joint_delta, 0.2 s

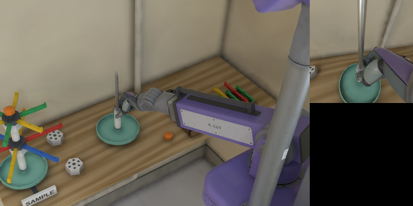R joints -15 72 13 -16 -24 70, 662 176 108, 29 50 -82, 85 -52 -2, 19, tips 12 30 121, 24 63 123, 6 65 123, -8 28 65, -17 31 56. Torso joints 660. Base. Camera -457 808 1297, 61 -44 -66, -56 -83 3

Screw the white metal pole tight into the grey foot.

R499499500488503512501t500500500i500500500m500500500r500499500l500500500 B500500500
